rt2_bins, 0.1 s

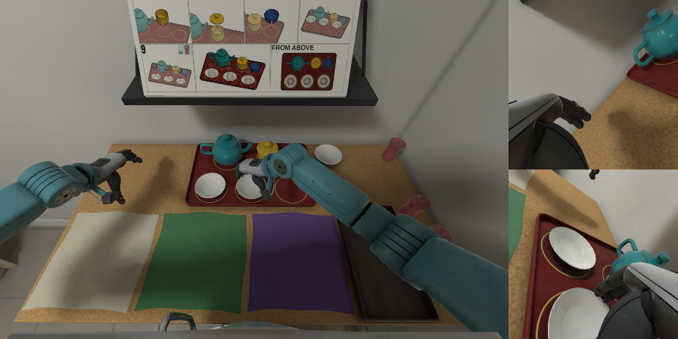R 521 12 24, 2 2 -100, 63 78 3, 90, tips 15 -9 124, 21 96 125, 4 95 125. L 493 358 93, 17 -1 -99, -98 9 -17, 96, tips 16 18 119, 21 -111 121, 4 -112 122. Base. Head 0 52. Camera 124 0 614, 61 0 -79, 0 -100 0

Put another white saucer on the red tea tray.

0 128 128 128 128 128 128 13 128 126 128 128 130 128 128 129 128 128 128 128 128 128 128 0 128 128 128 128 128 128 128 128 128 128 128 128 128 128
